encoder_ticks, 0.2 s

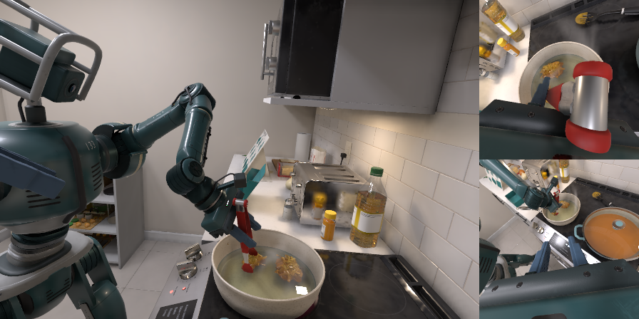R joints 141 74 -107 110 -42 68 -27, 401 -213 369, 31 73 -61, 92 -38 1, 36. L joints 126 11 -129 101 -103 76 81, 549 119 167, 62 40 -68, 6 -88 -46, 36. Torso joints 424. Base. Camera 691 -378 470, -34 91 -24, 93 36 6
3657,2888,828,3298,1575,2825,1735,36,3483,2172,585,3197,875,2915,2968,36,424,0,0,2048

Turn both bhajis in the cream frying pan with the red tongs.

3657,2888,828,3298,1576,2825,1735,36,3483,2186,578,3212,864,2908,2973,35,424,0,0,2048
